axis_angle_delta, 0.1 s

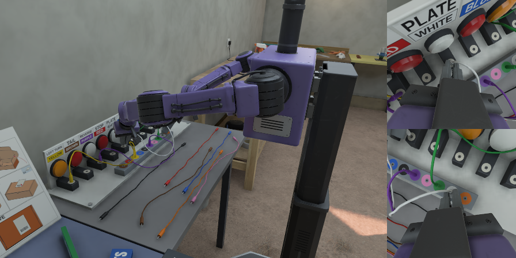R 557 -154 68, 46 30 -84, 55 -83 0, 9. L 657 37 70, 41 -35 -84, -66 -75 -1, 8. Base. Camera -29 1000 634, 33 -86 -40, -93 -37 4

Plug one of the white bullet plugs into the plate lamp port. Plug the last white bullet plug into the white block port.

right position: 0.0 0.0 -0.2; rotation: 0.00 1.00 -0.02 0.5; gripper: 0.0
left position: 0.0 0.0 -0.3; rotation: 0.37 0.93 -0.01 0.4; gripper: 0.0
base: 0.0 0.0 0.0
